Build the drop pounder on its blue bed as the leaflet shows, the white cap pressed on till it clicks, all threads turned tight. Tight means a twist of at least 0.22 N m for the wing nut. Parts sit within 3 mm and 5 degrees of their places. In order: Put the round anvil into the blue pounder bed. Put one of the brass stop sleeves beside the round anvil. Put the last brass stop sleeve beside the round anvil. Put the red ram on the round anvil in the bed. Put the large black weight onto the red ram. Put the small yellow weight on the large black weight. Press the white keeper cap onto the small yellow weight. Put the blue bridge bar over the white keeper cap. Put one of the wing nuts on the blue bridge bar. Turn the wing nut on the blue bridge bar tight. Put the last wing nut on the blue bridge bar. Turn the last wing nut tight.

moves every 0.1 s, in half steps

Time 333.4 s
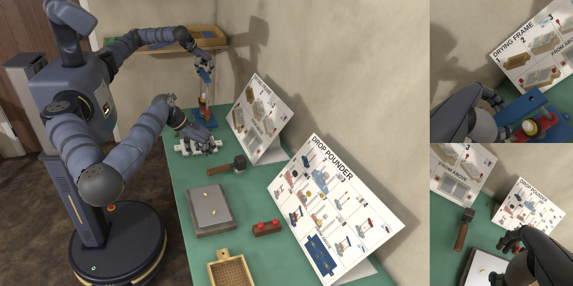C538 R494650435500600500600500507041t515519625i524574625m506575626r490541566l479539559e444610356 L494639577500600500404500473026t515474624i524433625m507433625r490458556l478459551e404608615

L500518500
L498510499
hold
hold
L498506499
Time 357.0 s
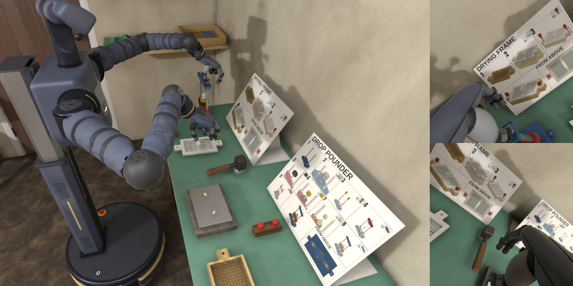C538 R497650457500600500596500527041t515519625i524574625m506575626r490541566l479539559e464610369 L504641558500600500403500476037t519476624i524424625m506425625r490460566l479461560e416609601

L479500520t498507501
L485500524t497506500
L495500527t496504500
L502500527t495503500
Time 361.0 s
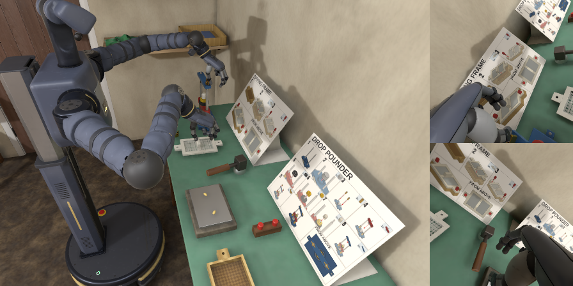C538 R497650457500600500596500527041t515519625i524574625m506575626r490541566l479539559e464610369 L508641555500600500405500530037t514477624i524424625m506425625r490460566l479461560e417611601

Lt504504501
Lt504505501
L493500496500502500500
L482500491500508500500t502505500
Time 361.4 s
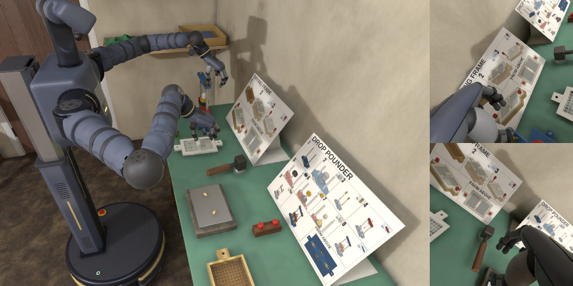C538 R497650457500600500596500527041t515519625i524574625m506575626r490541566l479539559e464610369 L508641555500600500405500531040t516479625i524424625m506425625r490460566l479461560e417611601

L473502490500514500500
L469502497500514500500t501505500
L471500506500514500500t501505500
L476500513500514500500t500505500
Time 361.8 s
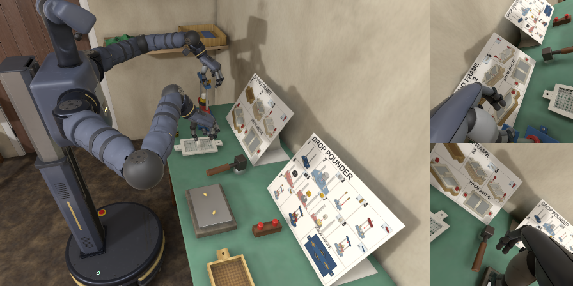C538 R497650456500600500596500527041t515519625i524574625m506575626r490541566l479539559e464610369 L502641554500600500409500540041t518481624i524424625m506425625r490460566l479461560e413612603

L481500519500514500500t499505500
L490500524500514500500t498504500
L497500524500516500500t497502500
L505500522500516500500t496501500
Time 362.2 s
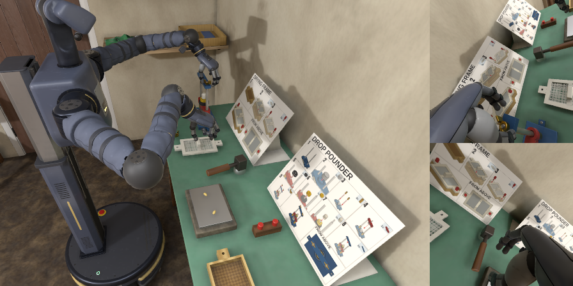C538 R497650457500600500596500527041t515519625i524574625m506575626r490541566l479539559e464610369 L500642558500600500414500550044t518484624i524424625m506425625r490460566l479461560e410613605

L510500518500514500500
L513500513500514500500t495500500
L514500508500512500500
L516500505t494499500
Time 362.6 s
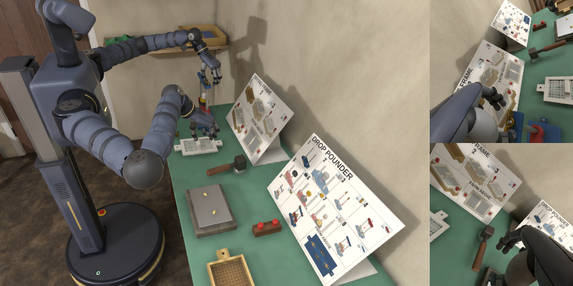C538 R497650456500600500596500527041t515519625i524574625m506575626r490541566l479539559e464610369 L502641561500600500419500559045t518484625i524424625m506425625r490460566l479461560e412614604

L518500504t493498500
L520500503
L517502503t491495499
L512502503t490493499
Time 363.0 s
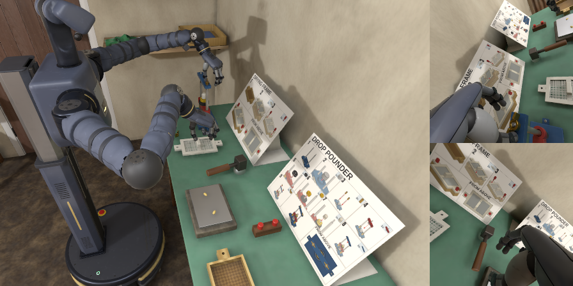C538 R496650456500600500596500527041t515519625i524574625m506575626r490541566l479539559e464610369 L504641561500600500419500559049t519489625i524424625m506425625r490460566l479461560e415614602

Lt489490498
Lt489488498
Lt488487498
Lt488486498
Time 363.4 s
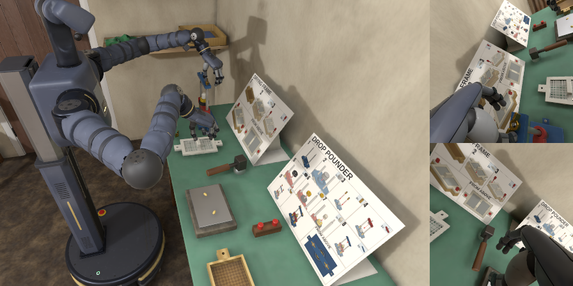C538 R496650457500600500596500527041t515519625i524574625m506575626r490541566l479539559e464610369 L504641561500600500419500559048t519488625i524424625m506425625r490460566l479461560e415614602

Lt488486497
Lt487485497
Lt487484497
Lt487484497
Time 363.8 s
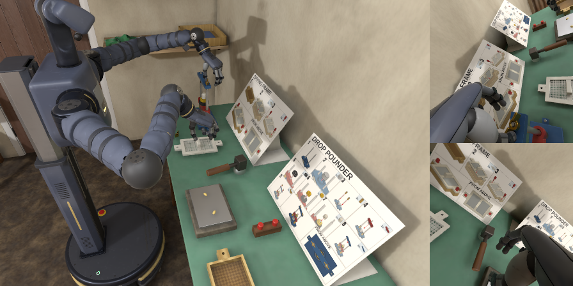C538 R496650457500600500596500527041t515519625i524574625m506575626r490541566l479539559e464610369 L504642561500600500419500559047t517486625i524424625m506425625r490460566l479461560e415614602

Lt487483496
Lt487482496
L506500501
L497498498t488482496
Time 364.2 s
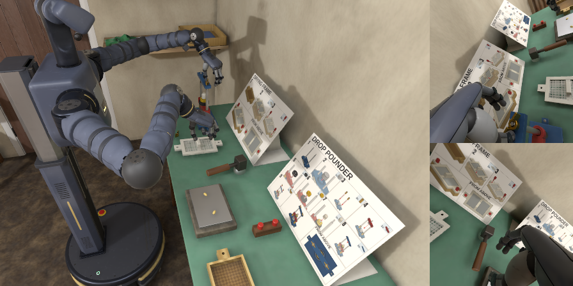C538 R496650457500600500596500527041t515519625i524574625m506575626r490541566l479539559e464610369 L503642561499600500419500559045t515484624i524424625m506425625r490460566l479461560e414614603

L488494497t489482496
L484488495
L480476490t500496500i500505500m500505500
L472460481500498500500t506503501
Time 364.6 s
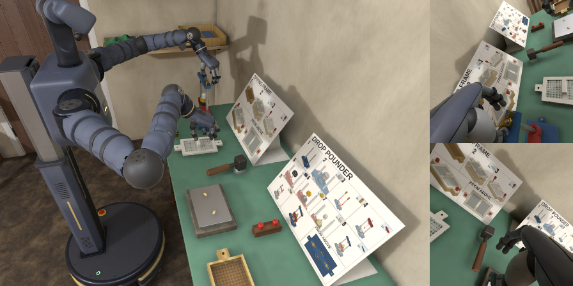C538 R497650457500600500596500527041t515519625i524574625m506575626r490541566l479539559e464610369 L500641560500600500419500559035t507475623i524425625m506425625r490460566l479461560e411613605

L457460471500494500500t508502501i501500500m500500499e474476512
L434482459500488500500t505496500i500501500m500501500r500500499l500500499
L421514454500486500500t502500500r499500500l501500500
L429554459500486500500t501499500r500500499l501500500
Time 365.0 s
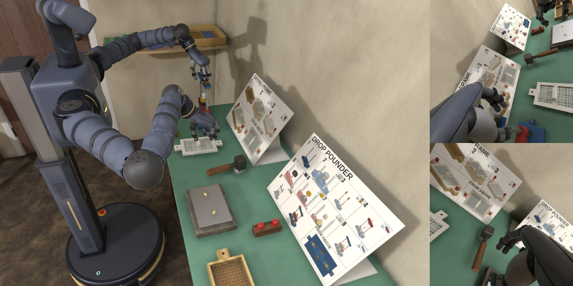C538 R497650456500600500596500527041t515519625i524574625m506575626r490541566l479539559e464611369 L489635553501600500416500554031t514474624i524428625m506428625r490460566l479461559e403611608

L445582467499486502500t500503501i500501500m500501500r500500501l500500501
L456594473499486502500
L459596475500486500500
L459596475500486500500
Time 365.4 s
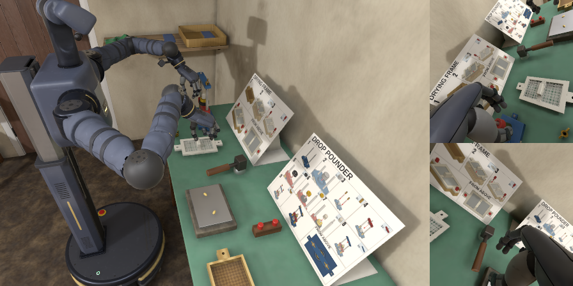C538 R497650457500600500596500527041t515519625i524574625m506575626r490541566l479539559e464611369 L476655546500600501410500543032t515477625i524429625m506429625r490460567l479461560e396617611

L457596474500486500500e483528501
L457596474500488500500
L459596475500488500500
L459596475500486500500
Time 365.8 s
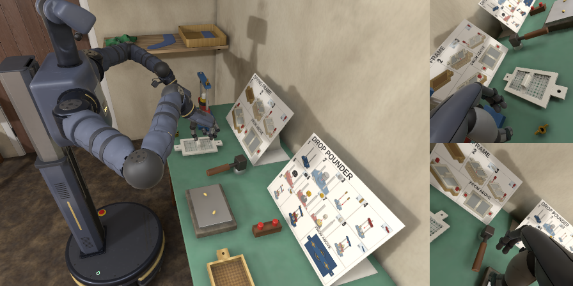C538 R497650457500600500596500527041t515519625i524574625m506575626r490541566l479539559e464610369 L468673541500600500406500535033t514477625i524429625m506429625r490460567l479461560e392624611

L461588476500486500500
L468574480500490500500
L476552485500494500500
L488526493500496500500
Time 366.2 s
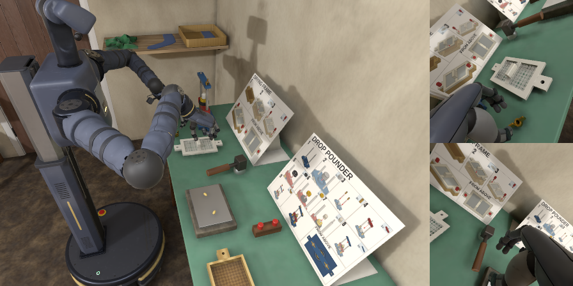C538 R497650457500600500596500527041t515519625i524574625m506575626r490541566l479539559e464610369 L460692536500600500404500527033t514477625i524429625m506429625r490460567l479461560e391633609

hold
hold
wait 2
L501500503
hold
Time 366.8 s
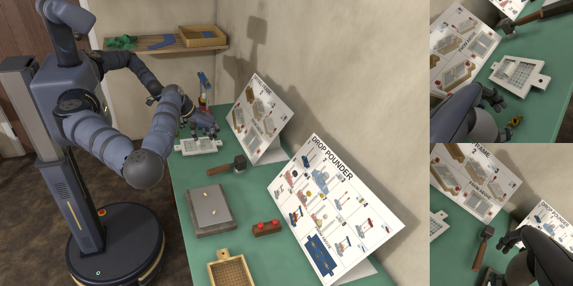C538 R497650457500600500596500527041t515519625i524574625m506575626r490541566l479539559e464610369 L460693536500600500403500526033t514477625i524429625m506429625r490460567l479461560e391634609

L501500503
hold
hold
L501524498
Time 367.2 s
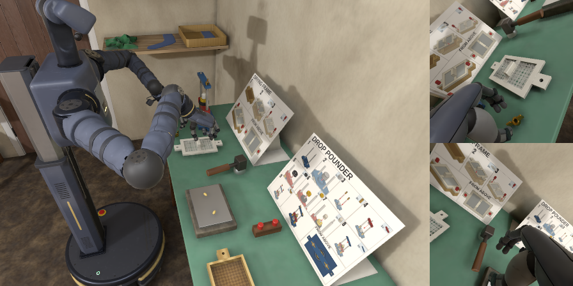C538 R497650457500600500596500527041t515519625i524574625m506575626r490541566l479539559e464610369 L460693536500600500403500526033t514477625i524429625m506429625r490460567l479461560e391634609

L499546497t501495500i500504500m500504500
L498554499500502500500t501494500i500505500m500505500e501518494
L498548499t500494500i500505500m500505500e500516496
L499528497t500495500i500505500m500505500e500514496
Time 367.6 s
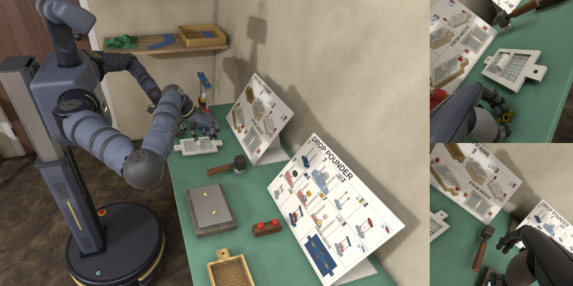C538 R497650457500600500596500527041t515519625i524574625m506575626r490541566l479539559e464610369 L460704536500600500404500527021t515471625i524435625m506435625r490460567l479461560e391638608

L498510499t500495500i500505500m500505500e500504500
Lt500494500i500505500m500505500
Lt500494500i500505500m500505500
Lt500499499i500505500m500505500
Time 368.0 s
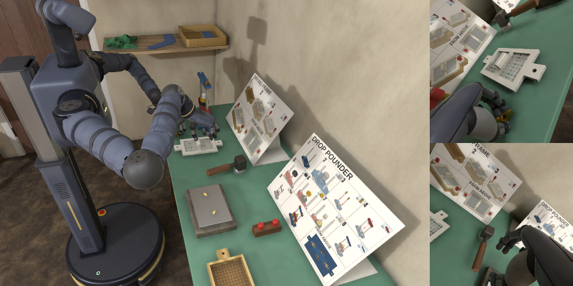C538 R497650457500600500596500527041t515519625i524574625m506575626r490541566l479539559e464611369 L460704536500600500404500527013t515467625i524439626m506440625r490460567l479461560e391638608

Lt500499499i500500499m500505500
Lt501492498i499503499m500501499r500500499l500500499
Lt501486496i499504498m500502498r500500497l500500497
Li499505499l501500497
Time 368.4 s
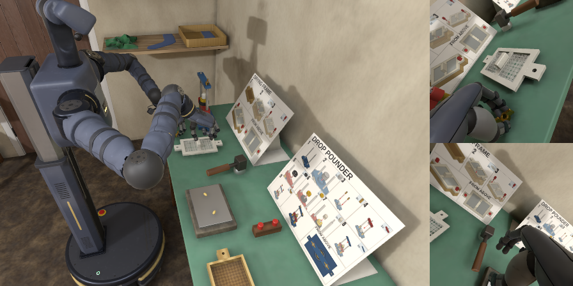C538 R497650457500600500596500527041t515519625i524574625m506575626r490541566l479539559e464611369 L460704536500600500404500526010t515466624i524440626m506441625r490460565l478461558e391638608

Lt501489497m500504498r500500497
Li499507498r500500497l501499497
Lr500500497
Lr500500497l500500498
